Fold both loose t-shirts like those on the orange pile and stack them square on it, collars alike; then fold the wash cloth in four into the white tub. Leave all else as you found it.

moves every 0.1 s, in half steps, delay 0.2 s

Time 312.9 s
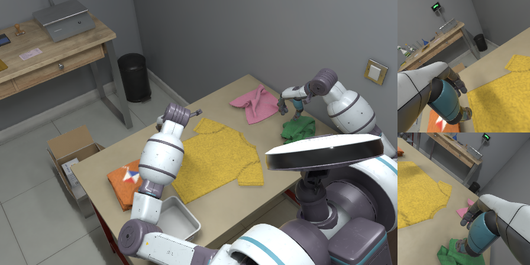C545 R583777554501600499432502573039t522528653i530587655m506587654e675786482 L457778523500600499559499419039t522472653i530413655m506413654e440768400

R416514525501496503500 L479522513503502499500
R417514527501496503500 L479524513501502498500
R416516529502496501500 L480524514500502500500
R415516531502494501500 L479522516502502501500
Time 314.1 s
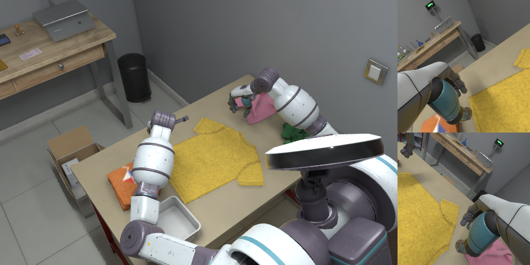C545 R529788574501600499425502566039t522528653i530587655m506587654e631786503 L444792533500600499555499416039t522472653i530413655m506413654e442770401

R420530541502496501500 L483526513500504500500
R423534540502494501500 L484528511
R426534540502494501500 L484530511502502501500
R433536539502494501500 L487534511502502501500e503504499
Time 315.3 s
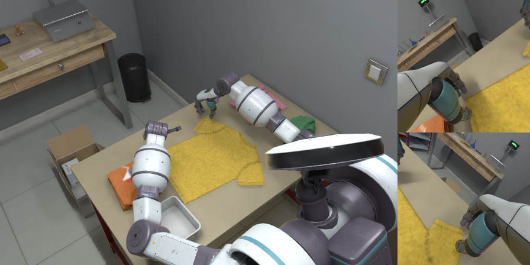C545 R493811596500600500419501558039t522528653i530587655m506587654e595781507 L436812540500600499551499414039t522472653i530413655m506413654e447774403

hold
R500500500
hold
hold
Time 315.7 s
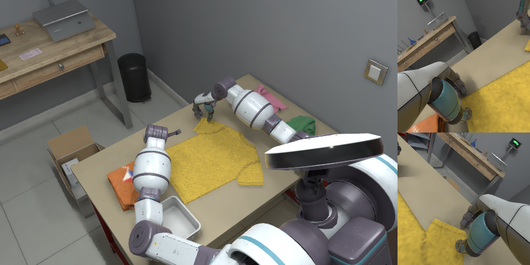C545 R491816598500600500419500558039t522528653i530587655m506587654e593781506 L436816541500600500551500414039t522472653i530413655m506413654e447775403

hold
R500506500 L498506499
R500510500 L500510500
R500514500 L500514500
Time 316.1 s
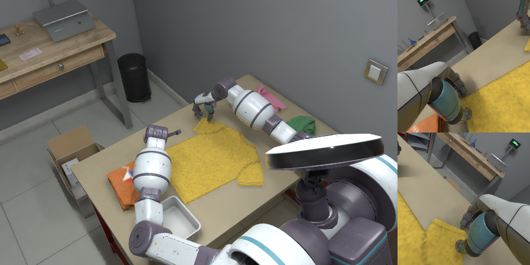C545 R491816598500600500419500558039t522528653i530587655m506587654e593781506 L436816541500600500551500414039t522472653i530413655m506413654e447775403

R498512499 L500514500
R500514500 L500514500
R500512500 L500512500
R500508500
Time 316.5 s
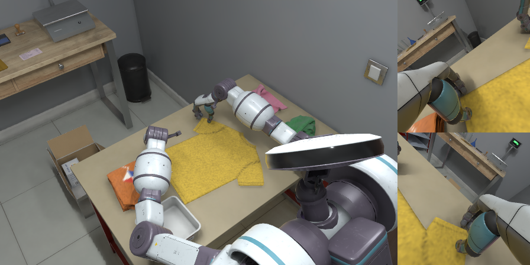C545 R491819597500600500419500558039t522528653i530587655m506587654e593782506 L436819541500600500551500414038t522472653i530413655m506413654e448776403

hold
R499502502
hold
hold
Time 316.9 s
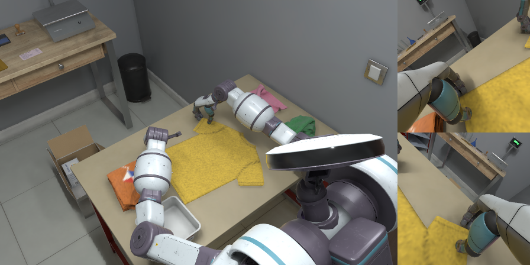C545 R491820597500600500419500558039t522528653i530587655m506587654e593782505 L436819541500600500551500414038t521472653i530413655m506413654e448776403

hold
R499506502 Li500499499
R499510502t500501500 L500506500
Lt500499500
hold
Li500500501
hold
R500510500t500502500i500497500m500498500 Lt500499500m500502500
R504508498t500505500i500494500m500495500 L501506498t500496500i500503500m500505500
R506506497i500494500 L503506495i500506500
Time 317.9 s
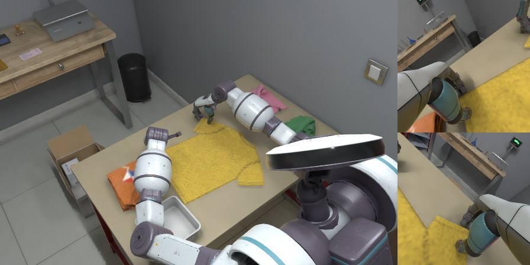C545 R491820597500600500419500558038t521528653i530587655m506587655e593782505 L436819540500600500551499414038t521471653i530412655m506413654e448777403

R509506496t500505500i500494500m500495500 L504506493t500496500i500506500m500505500
R508506495t500504500i500494500m500495500 L504506493t500496500i500506500m500505500
R508506495t500504500i500494500m500495500 L502506492t500497500i500506500m500505500e491502488
R506506497t500503500i500493500m500495500 L502506492t500497501i500506500m500505500e493500489
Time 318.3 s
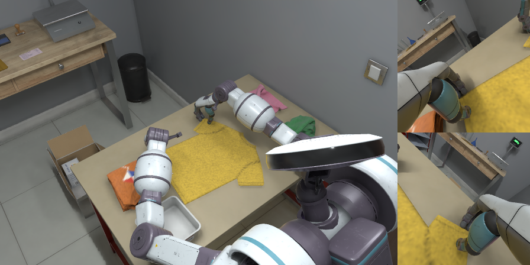C545 R492820596500600500419500558026t522534653i530580655m506581655e595783505 L437819539500600500551500414028t521466653i530417655m506418655e448777401

R505506499t500503500i500493499m500495500 L501506494t500498501i500507500m500505500
R503506499t500503500i500493499m500495500 L502506497t500497501i500507500m500505500
Ri500494500m500495500 Lt500496500i500507500m500505500
Rt500503500i500495500m500495500 L500506500t500495500i500507499m500505500
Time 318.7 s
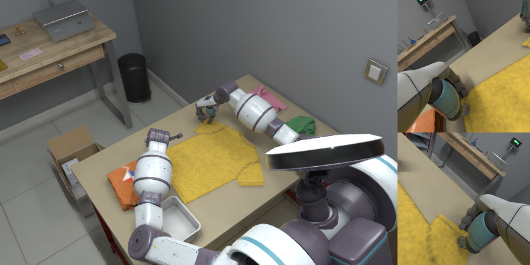C545 R493820596500600500419500558013t522539653i530571655m506574655e596784505 L437819538500600500551500414014t521460653i530426655m506426655e447777400

Rt500504500i500495500m500495500 Lt500495500i500507499m500505500
Ri500494499m500495499 Lt500495500i500507500m500505500
Rt500504500i500494499m500494499 Lt500494500i500505500m500505500
Rt500504500m500495500 Lt500494500i500506499m500505500
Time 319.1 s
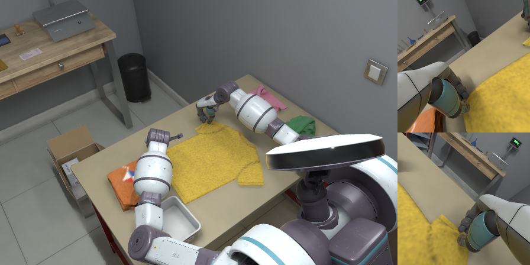C545 R493820595500600500419500558005t521542653i530566655m506569655e596784505 L438819538500600500551500414004t521456654i530433655m506431655e447777400

Rt500505500m500496500 Lt500493500i500505499m500506500
Rt500506500m500495500 Lt501496499i500503499m500501499
Rt501511497i500493498m500497498 Lt502485495i499511496m500505497
Rt502521493i499486495m500493497 Lt503474491i499517494m500508496
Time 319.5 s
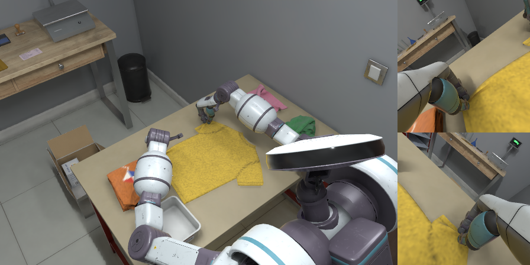C545 R493820595500600500419500558000t521544654i530563655m506564655e596784505 L438819538500600500551500414000t521454655i530436655m506436655e447777400

Rt503530488i498479491m501491495 Lt504467487i499520491m501511495
Lm501509496
hold
Ri497486493
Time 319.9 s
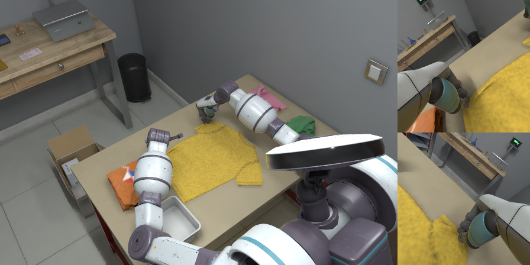C545 R493820596500600500419500558000t521549653i531557653m506562654e596784505 L438819538500600500551500414000t520449653i529441654m506438654e447777400

hold
Rm500491495
R500498500i497486493 L497504501502500501500
R503486499502504501500 L498500499503500502500
R504474498505508503500 L499496497505500503500
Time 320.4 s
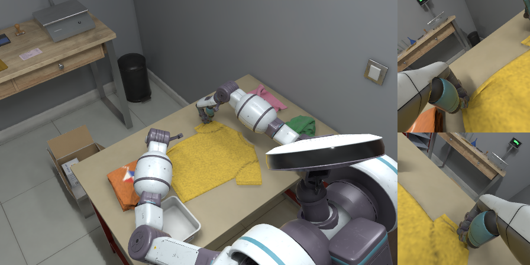C545 R493820595500600500419500558000t520549653i531558653m505562654e596784505 L438819538500600500551500414000t519449653i529440654m506438654e447778400

R506466494505508503500t505525490 L502492497505500503500
R506462490504508505500 L502488497505500503500
R508462486506510506500 L503486495507500504500
R511462481507510504500 L504486493507500504500
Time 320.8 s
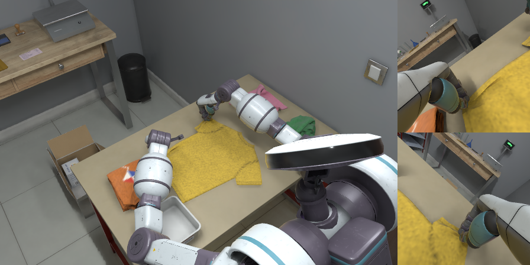C545 R494813594497600504423495563000t519549652i528559654m505562654e599786504 L438817537498600505551505414000t518448653i529440654m506440653e446779398

R514460476507510504500 L505486491507500504500
R517460471506510506500 L505484491507500504500
R521462464506512506500 L507486488507500504500
R524464459509512505500 L508486486509500505500
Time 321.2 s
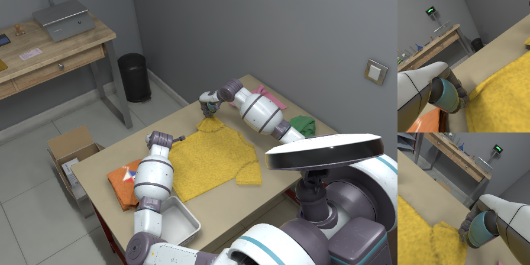C545 R497805590494599509427489568000t519549652i528559654m505562654e605789502 L438814536495599509551511415000t518449653i529439654m506440654e445780394

R526468455509512505500 L509486484509500505500
R529474450507512504500 L509488484509500505500
R531476447506512506500 L509488484508500507500t503500500i501496500m500496501
R533484443508512507500 L510494483508500507500
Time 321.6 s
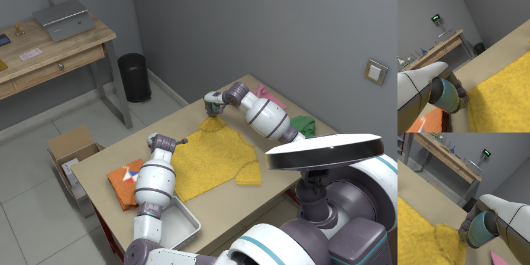C545 R503797580491598517435481574000t518549652i528559654m505562654e614795498 L440811533491598516550519416000t518449653i529439654m506440654e443782389

R535490440509514505500 L513496482509500505500t503498500i501498500m500497500
R528496452505512503500 L509496484507500504500t504481493i500511495m500505497
R514498476502506501500 Lt504477491i499515494m500507496e493500489
Lt504482493i499512495m500505497
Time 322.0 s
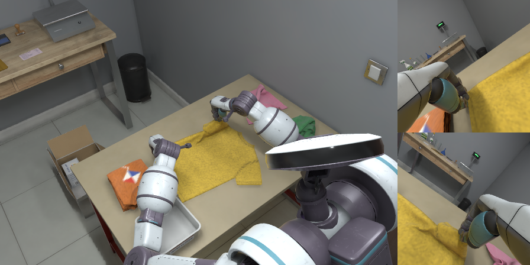C545 R509795570488597522442475578000t518549652i528559654m505563654e622801491 L442809530488597521550525417000t520448653i530436654m506436654e443785384

R499504502 Lt504482493i499513495m501505498
Li499512495
hold
Lt504485495i499510496m500504498
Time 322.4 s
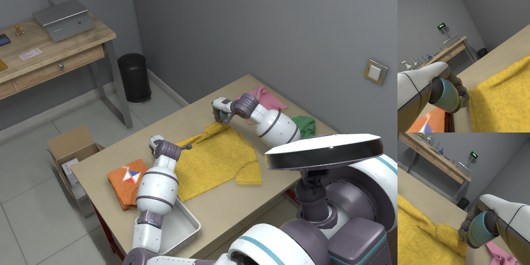C545 R509795569489597522443475578000t518549652i528559654m505563654e622802491 L442810530487597521549525417000t519446652i531437654m506437654e442785383

R501500498 L503500499
L503500499t504486495i499510496
Lt503489496i499507497m500503498
Lt503490496
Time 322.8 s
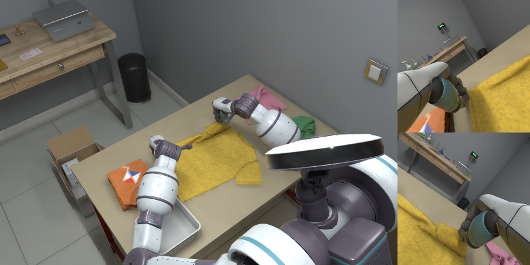C545 R509795569489597522443475578000t518549652i528559654m505563654e622802491 L442809530487597521549525417000t519447652i530436654m505437653e442785383

Lt503489496i499508497
Lt504484494i499511496m501504498
Lt504481493i499513495m501505498
Lt504483494i499512495
Lt504485494i499510495m500504498
Lt503489496i499508497m500503499
Lt504487496
Lt504483494i498511496m501505498
Lt503489496i499508496m501503498
Lt503494498i499505498m500502499
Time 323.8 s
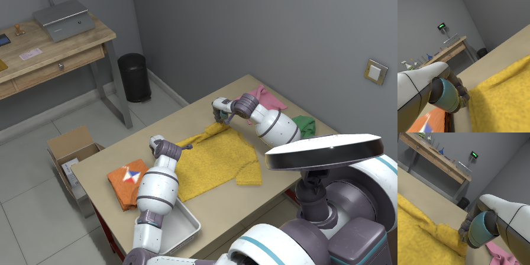C545 R509795569489597522443475578000t518549652i528559654m505563654e622802491 L442809530487597521549525417000t519447653i530436654m506437654e442785383

Lt503492497i500506497
Lt504485495i499511496m500504498
Lt504486495i499510496
Lt504485495i499511496
Lt503490497i499508497m501503499
hold
Lt503491497i499507497
Lt503492497m500502498
hold
Lt504488496i499509497m500503498
Lt504482493i499513495m500506498
hold
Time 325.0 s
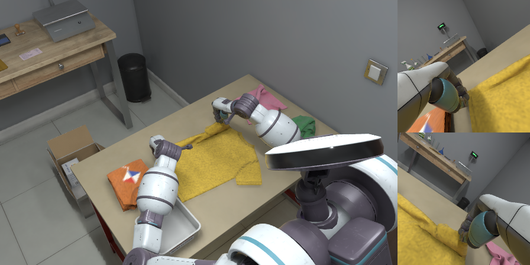C545 R509795569489597522443475578000t518549652i528559654m505563654e622802491 L442809530487597521549525417000t519446652i530437655m505437654e442785383

Lt504487495i500510496m500504498
Lt504491497i500507497m501502499
hold
Lt504487495i499509496m501503498
Lt504485495i499511496m500504498
Lt504483494i499512495m500505497
Lt504482494
Lt504488496i499509496m500503498
Lt504490497i499508497m500503499
Li499508497
hold
Lt503493498i500506498m501502499
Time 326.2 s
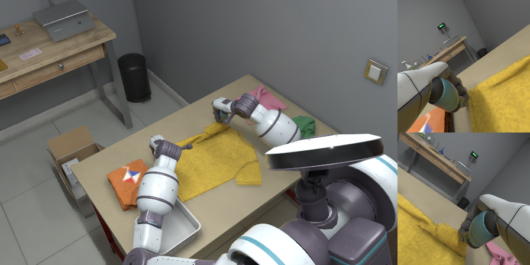C545 R509795569489597522443475578000t518549652i528559654m505563655e622802491 L442809530487597521549525417000t519447653i530436655m506437654e442785383

Lt503494498
hold
Lt503493498
Lt503491497i499507497
Lm500503499
Li499507497
Lt503490496i499508497m500503498
L497498510498500499500t503496498i500502498m500498499
L492494521495500497500t502512501i500489501m500484503
L488492532491500495500t503520501i500478500m500479501
L487492539490500494500t502525501i500481501m500484500
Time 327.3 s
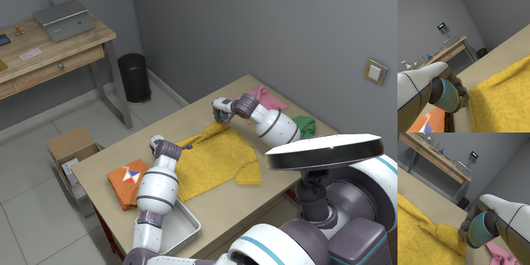C545 R509795569489597522443475578000t518549652i528559654m505563655e622802491 L442809531488597520550523416000t519448652i530434654m506433654e443784386

L487496539489500491500t500518500i500485499m500487498
L488496537488500493500i500493500
L491502532488500493500m500495500
L492506530490500494500
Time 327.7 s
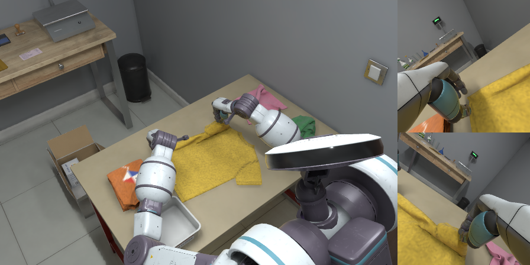C545 R509795569489597522443475578000t518549652i528559654m505563655e622802491 L439808538493599513551514415037t521471653i530414654m506414654e445778396

L494518526488500493500
L496530523488500493500
L498536515491500495500e513490526
L499536506495500497500
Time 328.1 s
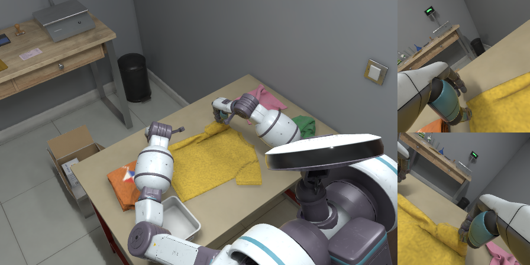C545 R509795569489597522443475578000t518549652i528559654m505563655e622802491 L438812544499600502551503414041t521473653i530411655m506411654e448774405

L498532499
L502528497
L503518499
hold
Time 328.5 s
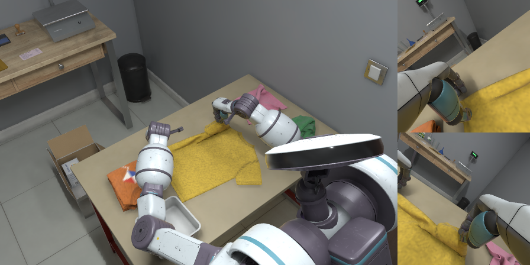C545 R509795569489597522443475578000t518549652i528559654m505563655e622802491 L438818545500600500551500414041t521473653i530411655m506411654e450775407

hold
hold
Lt501500500
Li500499500
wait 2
Lt501500501
